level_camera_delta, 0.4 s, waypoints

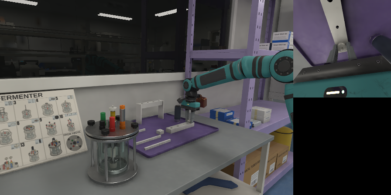R 275 369 1204, 0 100 0, -65 0 76, 27. Base. Camera 1212, 0 19 98, 100 -2 0

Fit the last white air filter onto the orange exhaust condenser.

R491465487499500500474 B500500500
